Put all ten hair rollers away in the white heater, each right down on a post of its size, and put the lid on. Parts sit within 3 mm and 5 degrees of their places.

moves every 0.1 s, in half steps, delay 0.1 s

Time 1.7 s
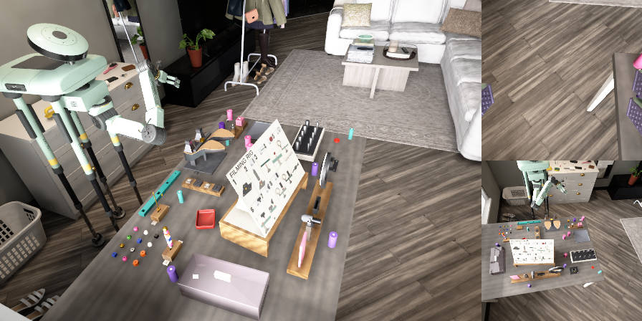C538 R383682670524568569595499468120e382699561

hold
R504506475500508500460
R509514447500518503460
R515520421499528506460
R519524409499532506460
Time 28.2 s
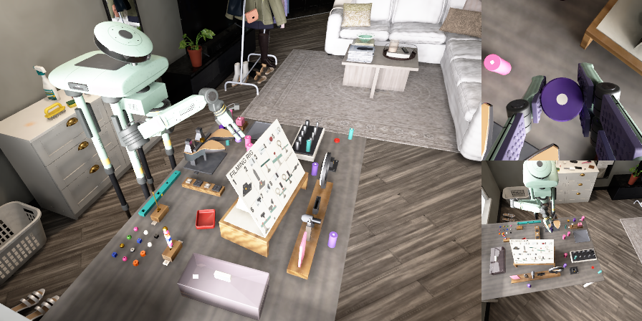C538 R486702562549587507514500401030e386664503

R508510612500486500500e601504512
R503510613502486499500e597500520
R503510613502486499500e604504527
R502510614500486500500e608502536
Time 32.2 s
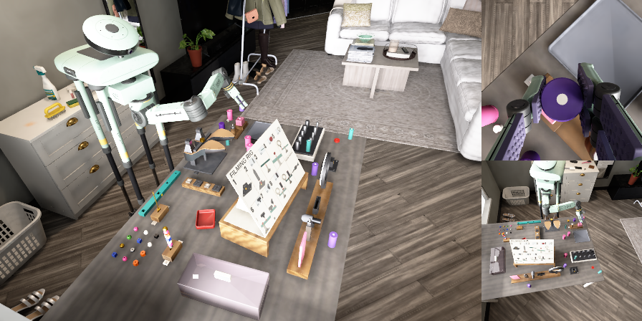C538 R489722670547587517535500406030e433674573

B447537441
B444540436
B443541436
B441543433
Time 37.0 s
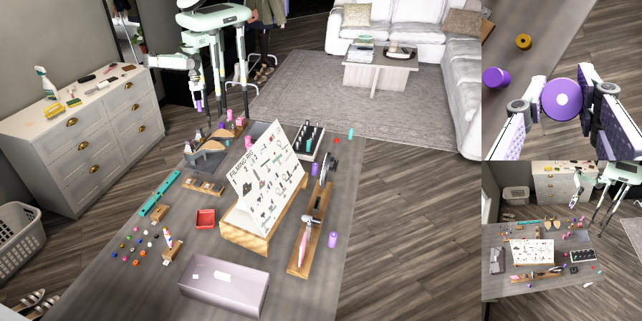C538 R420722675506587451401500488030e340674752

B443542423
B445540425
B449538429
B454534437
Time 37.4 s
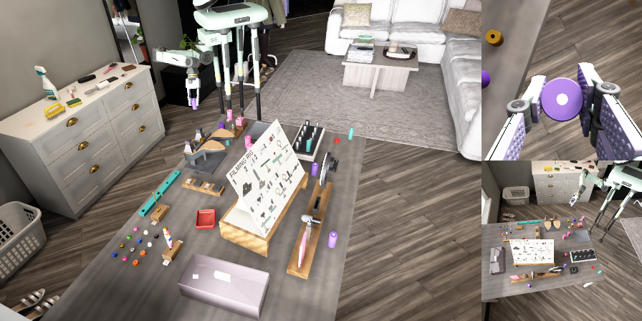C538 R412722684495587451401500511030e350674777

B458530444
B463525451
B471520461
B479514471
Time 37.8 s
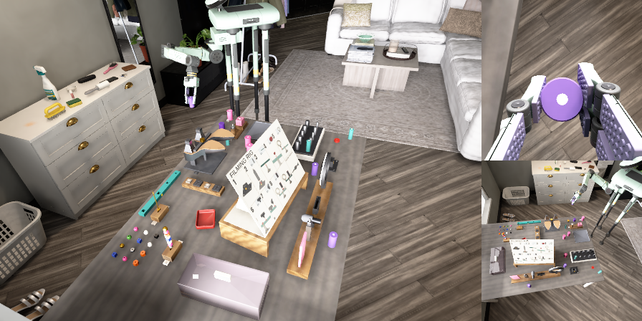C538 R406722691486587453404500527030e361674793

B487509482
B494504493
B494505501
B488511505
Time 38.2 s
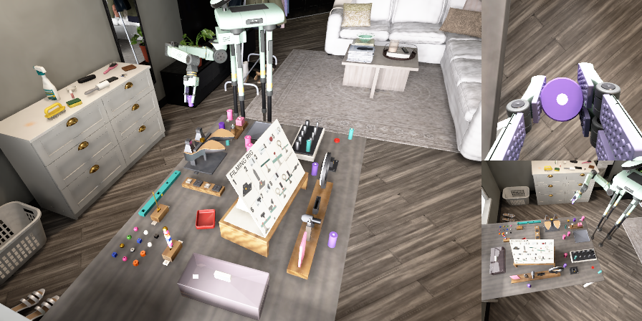C538 R405722693484587453406500533030e366674798

B479520508
B470527511
B463533513
B459537515
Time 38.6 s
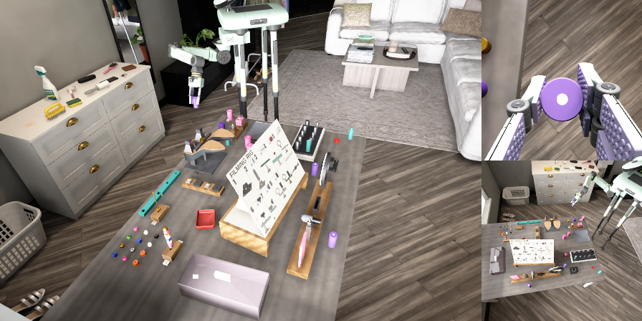C538 R416722686485587453405500531030e376674790

B457539516
B456540516
B458538515
B462535514
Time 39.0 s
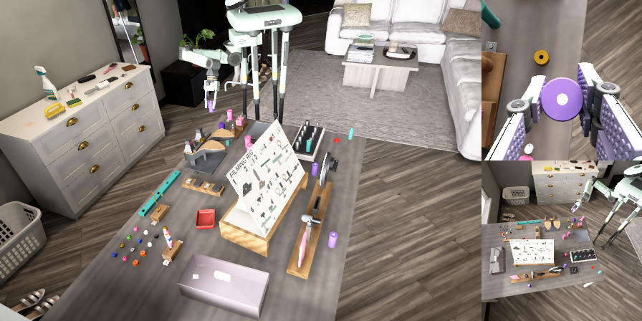C538 R444722669487587453404500527030e398674771

B467530513
B473525511
B481517507
B490509504
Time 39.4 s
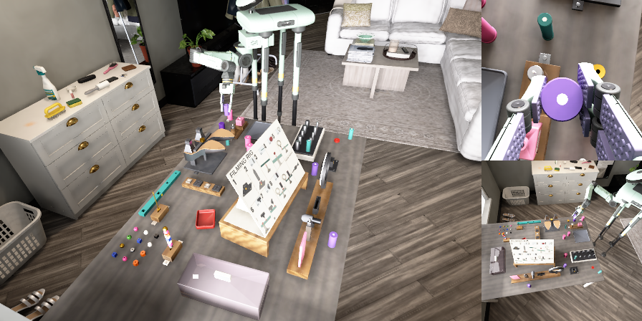C538 R467722657488587452403500523030e418674757

hold
hold
hold
hold
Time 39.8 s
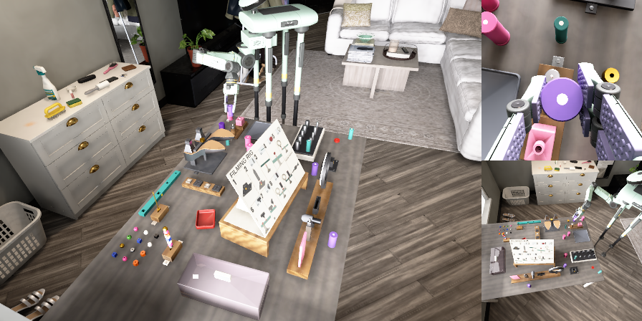C538 R471722655489587452403500522030e421674754

hold
hold
hold
B499501500
B495505502
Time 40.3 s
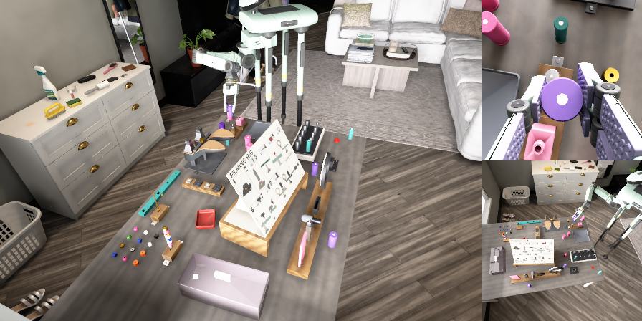C538 R471722655489587452403500522030e421674754

B489511504
B482517507
B476523509
B471528511
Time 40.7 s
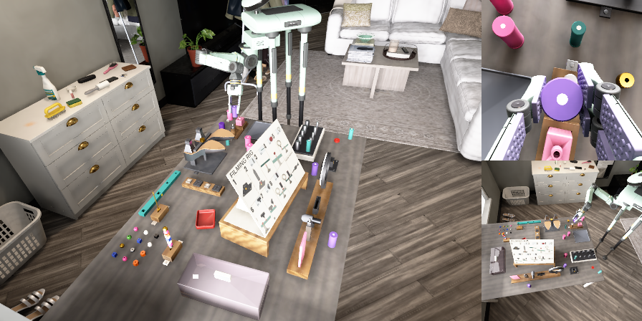C538 R480722650490587452402500521030e426674750

B467532512
B463536513
B459539515
B457541516
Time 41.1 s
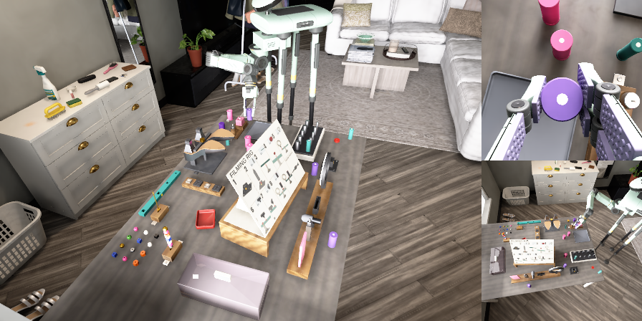C538 R503722638491587451402500517030e445674737

B456542516
B455543516
B454543517
B455542517
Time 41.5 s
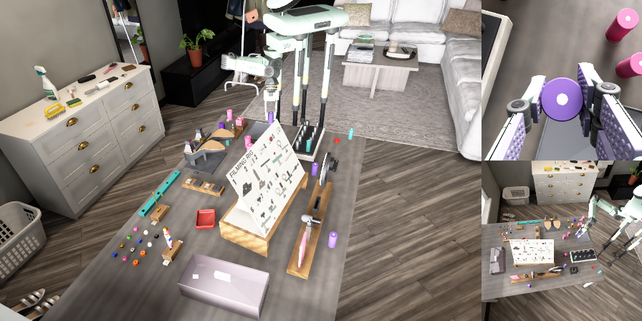C538 R534722625494587451401500513030e471674721

B458540516
B462536514
B465534513
B470529511
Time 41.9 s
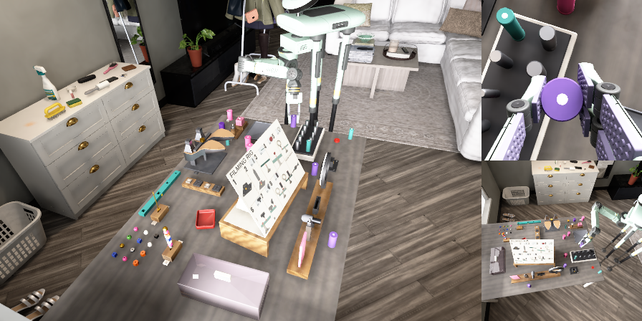C538 R564722613496587451400500508030e497674706

B475525509
B480519507
B486514505
B493507503
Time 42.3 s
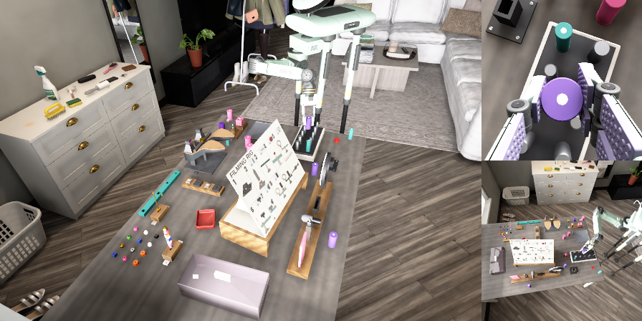C538 R581722607497587451400500506030e514674698

hold
hold
hold
hold
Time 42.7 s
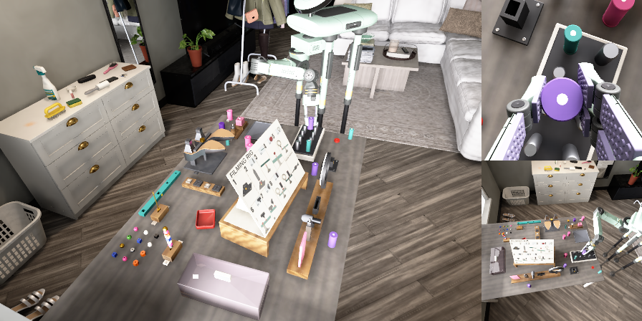C538 R583722607497587451400500505030e517674696

hold
R501512477
R501524456
R501534453
R500536466
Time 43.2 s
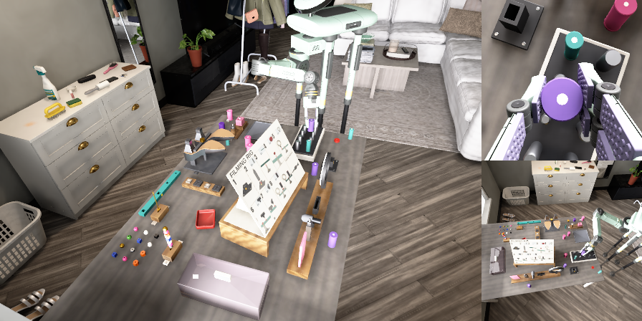C538 R583724602497587451400500505030e519675693

R500540483
R501546494
R501552502
R500554500
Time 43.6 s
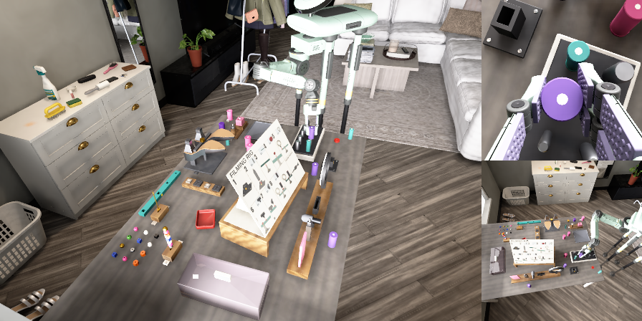C538 R583733597497587451400500505030e520680690

R500552500
R500544500
R500528500
hold
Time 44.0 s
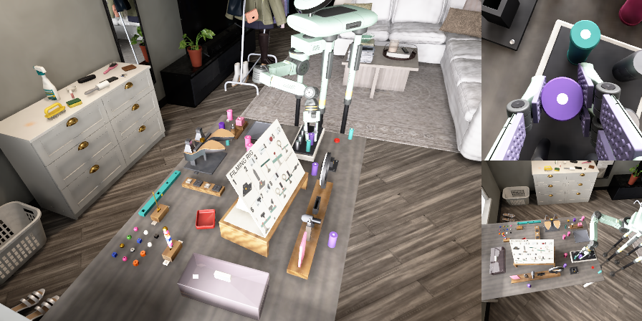C538 R583743598497587451400500505030e519685690

hold
R500504500502500499510
R500504500502500499509
hold
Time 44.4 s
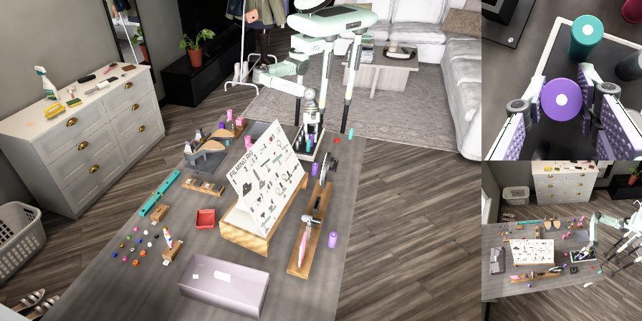C538 R583744597497587451400500505032e519685690

hold
R500484500
R499458498
R496430501
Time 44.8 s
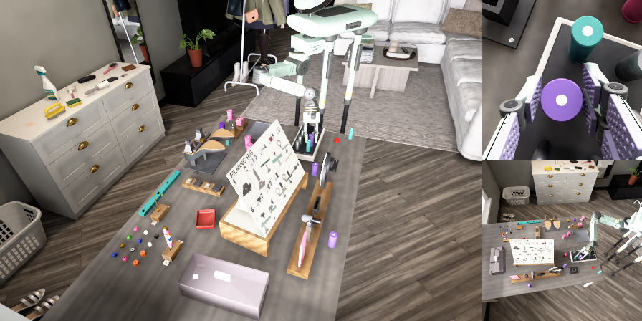C538 R583743597498587451400500505039e519685690

R490410502
R465422510500506500521
R428460519500514500500
R402496527500518500500
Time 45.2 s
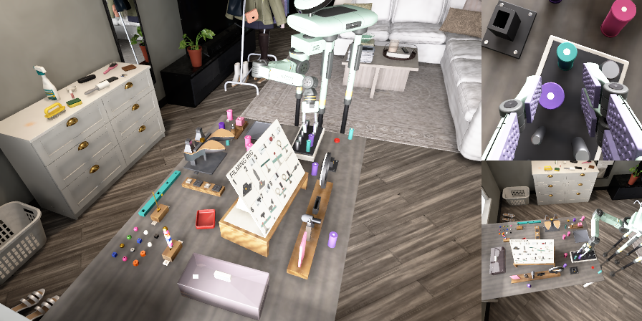C538 R579727599496587451400500508041e518678693

R389512529500520500500
R390516531500520500500
R390518531500520500500
R391518530500518500500
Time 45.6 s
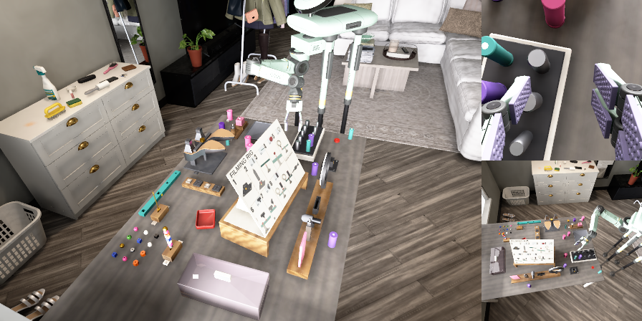C538 R556729605490587452402501522060e509678706

R390518531501520502500
R391516530501520502500
R390516531500520500500
R390516531500520500500
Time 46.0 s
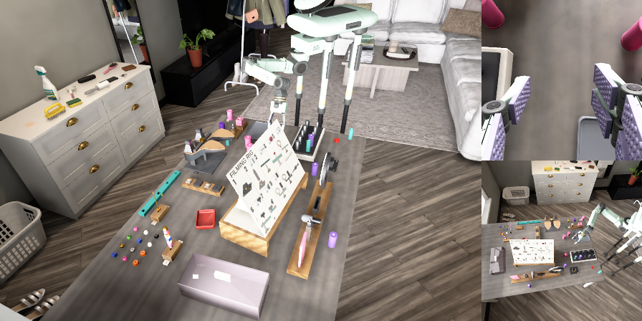C538 R533732612483587454407500535060e503680719

R394516530500518500500
R393516529501518502500
R399516527501518502500
R410514524501516502500
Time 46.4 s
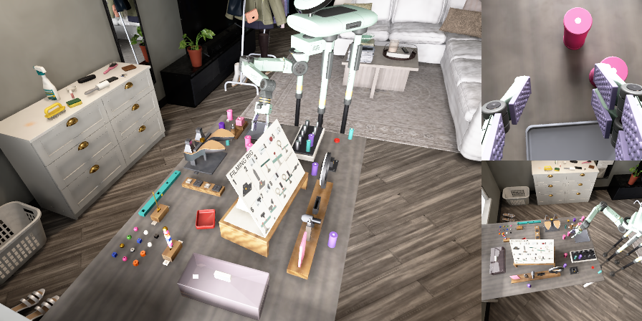C538 R510736618477587457412500548060e499683730

R433510520500512500500
R458506513500508500500
R482502505
hold
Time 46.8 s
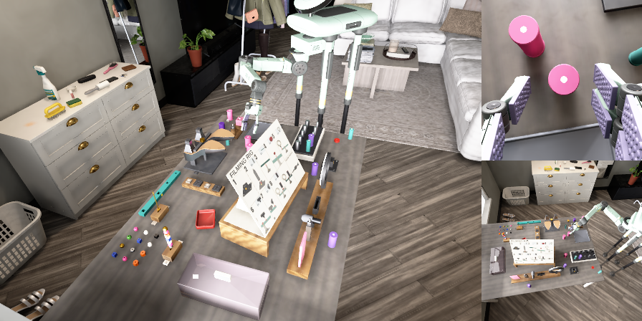C538 R498737622474587459416500554060e497684736

hold
R500500500
R498514497500500500494
R493538490
R491556484
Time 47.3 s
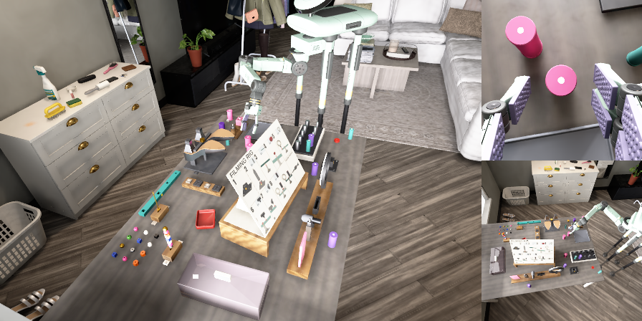C538 R497738622473587459416500554060e497685736

R489562481498502501500
R491558484
R492548489
R494534492
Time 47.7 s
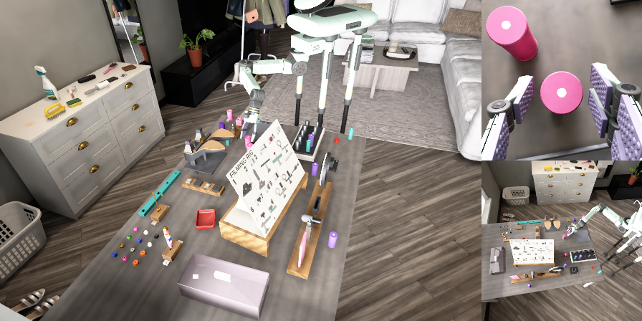C538 R496751618473587459417500555054e497691733

hold
hold
hold
R500500500500500500474
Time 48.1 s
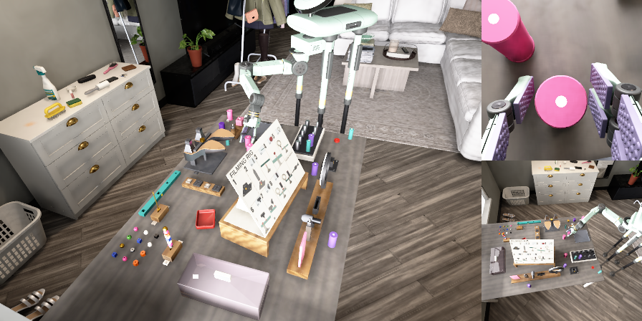C538 R495755617473587458417500555054e497694732

hold
hold
hold
hold
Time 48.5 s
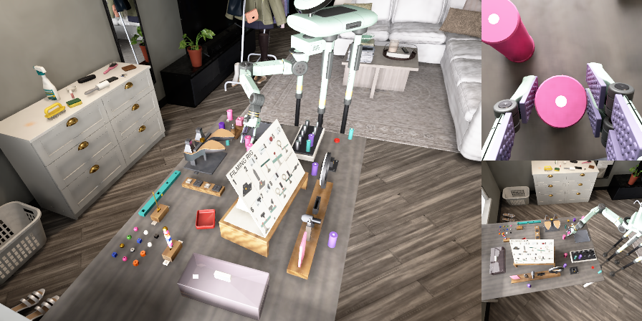C538 R495755617473587459417500555042e497694732

hold
hold
hold
hold
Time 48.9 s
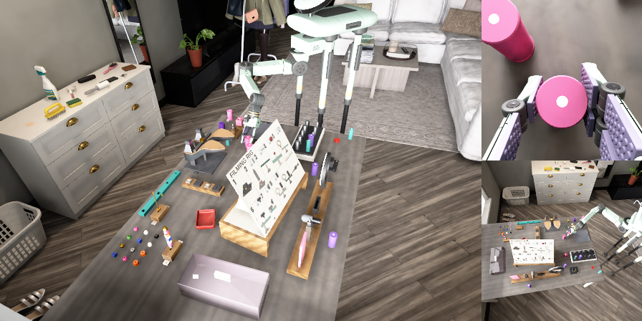C538 R495755617473587459417500555036e497694732

hold
R500476500
R503448500
R515426497500498500500
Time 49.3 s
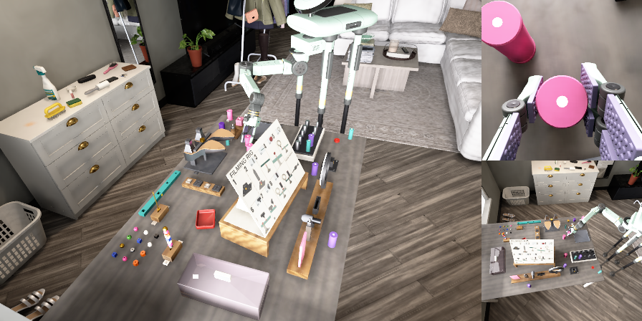C538 R495752617473587458417500555036e497693732

R534422493500494500500
R563434485500488500500
R586452479500484500500
R596472477501482502500
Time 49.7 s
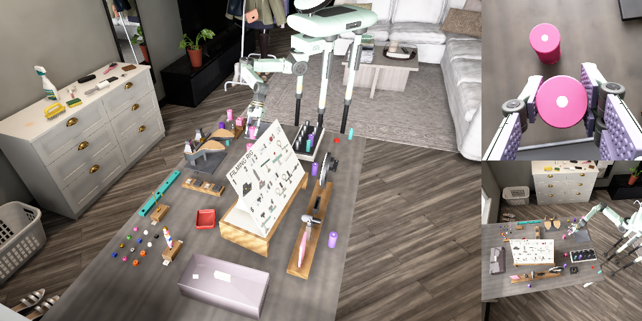C538 R504737615475587457413500550036e498685730

R600478476502482499500
R602480478502482499500
R599480477500482500500
R603480477500482500500
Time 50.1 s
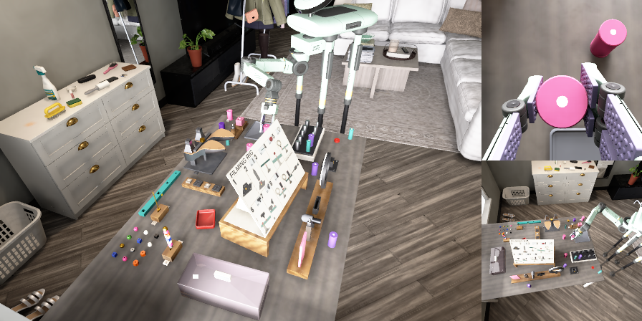C538 R525732610481587454408500538036e501682722

R600482476499482498500
R603480477499480498500
R600480479500482500500
R597480478500482500500
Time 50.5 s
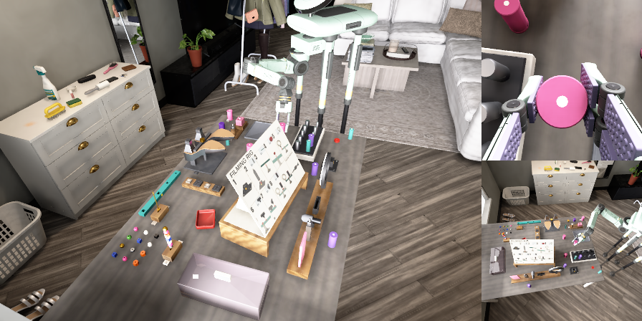C538 R546729605487587452403500526036e505679713

R587484481500484500500
R567488485500488500500
R551490489499490498500
R529494492
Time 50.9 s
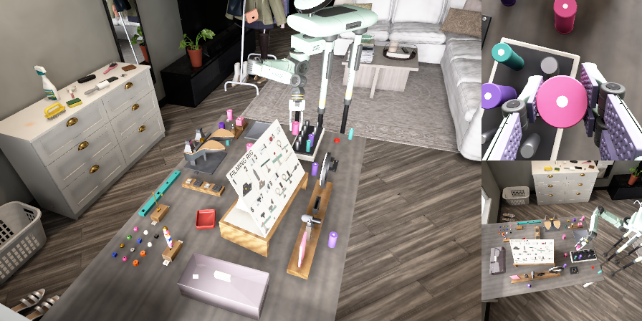C538 R563725601492587451401499516036e511677703

R510498498
hold
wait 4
R497500500
hold
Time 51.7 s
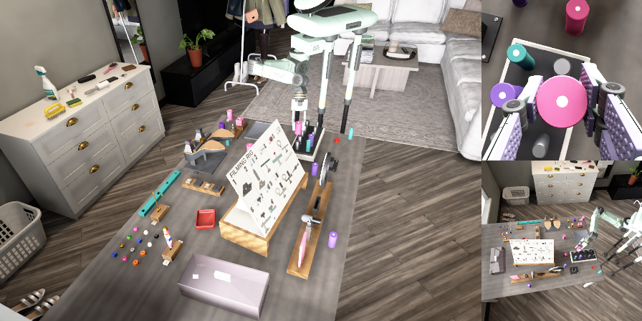C538 R565725601493587451401500514036e512677701

hold
hold
R497502475
R494506450
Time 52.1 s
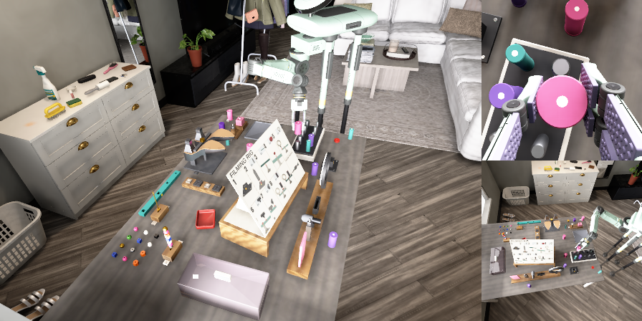C538 R565725601493587451401500514036e512677701

R495516445
R496526456
R497534475
R497542492
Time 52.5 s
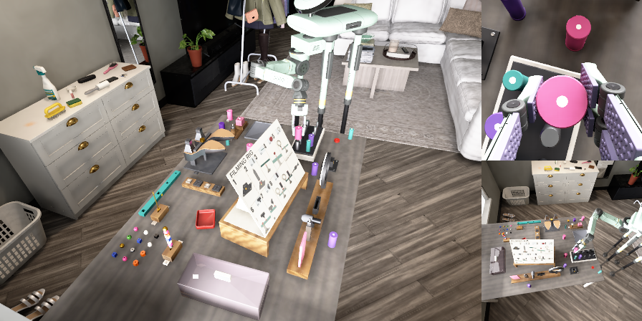C538 R564728591493587451401500514036e516679695

R500550500
R501554502
R500554500
R500546500
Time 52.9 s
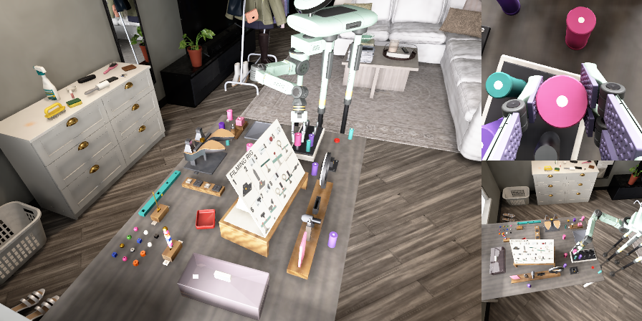C538 R564738590493587451401500514036e516684694

R500528500
R500510500
R500502500
hold
R500502500500500500510
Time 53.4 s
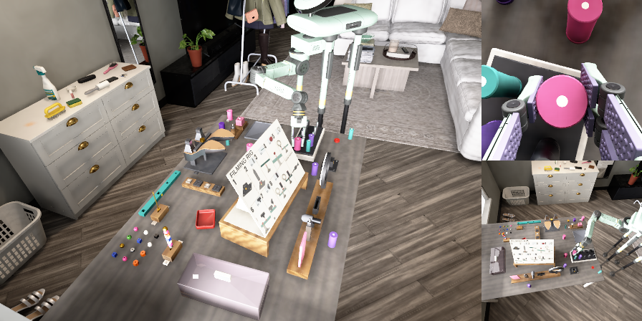C538 R564744590493587451401500514035e515687694

R500502500500500500509
hold
hold
R500496500
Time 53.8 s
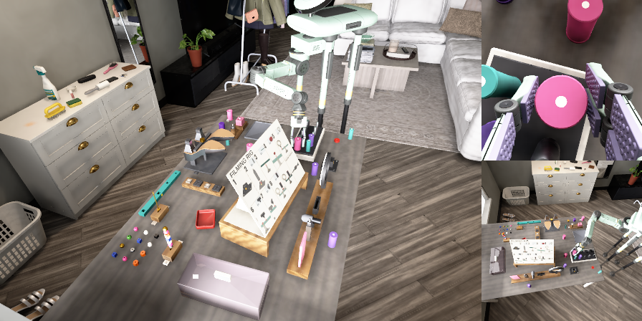C538 R564744590493587451401500514045e515687694

R500472500
R499444498
R493418500
R481410504500502500515
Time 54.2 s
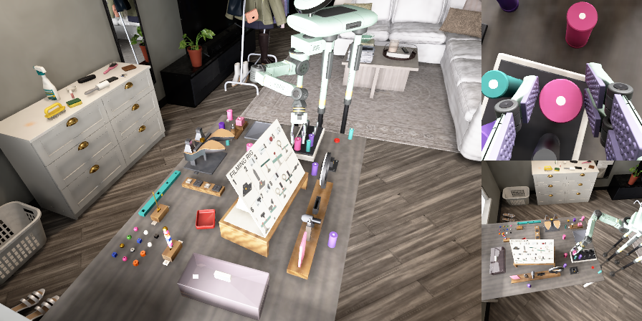C538 R564737590493587450401500514045e516685694

R444444510501508502500
R408486515500516500500
R389514519502518499500
R387520520502518499500
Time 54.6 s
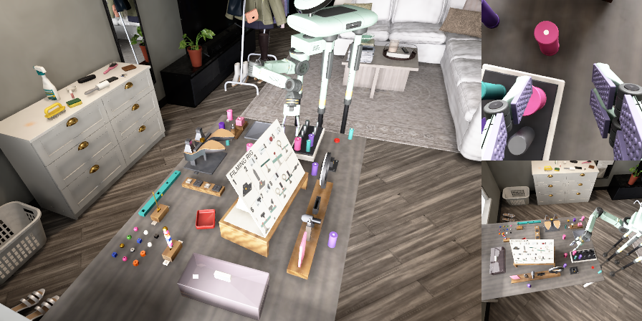C538 R550727592489587451402500522060e513679699

R387522520500518500500
R387522520498518501500
R388522522500518500500
R392522520500516500500
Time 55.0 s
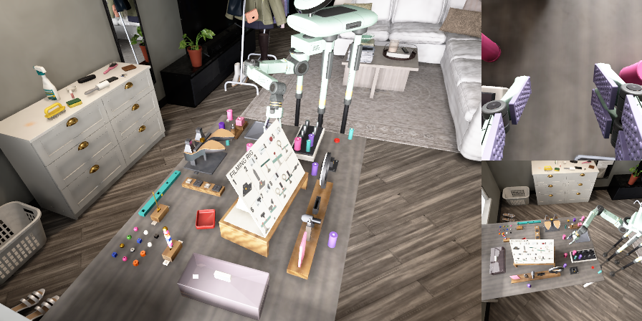C538 R527732597484587453406500534060e506682709

R393520519501516502500
R399520520501516502500
R418516516500514500500
R442512511500510500500
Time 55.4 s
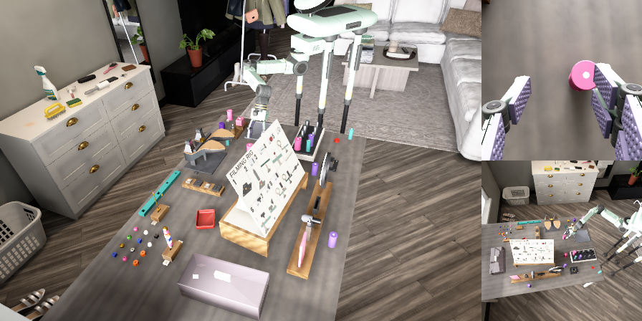C538 R505736601478587456410500544060e503685716

R469504505
hold
R500500500
hold
R500504500498500501494
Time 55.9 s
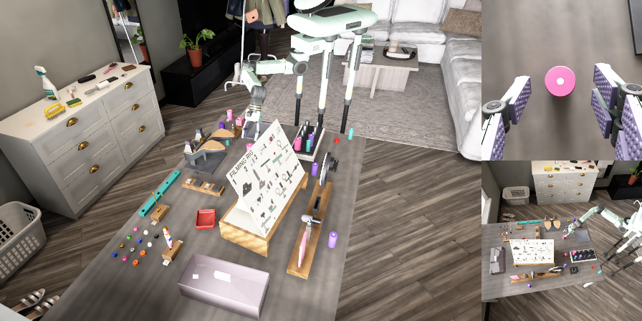C538 R499737602477587457412500547060e502686718

R498526494
R495550486
R493562483
R493562483
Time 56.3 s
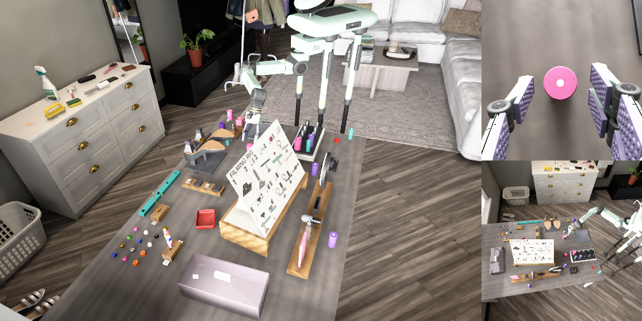C538 R499742601477587456412500547054e502688717

R494552487
R495542489
R497524495
R499508498
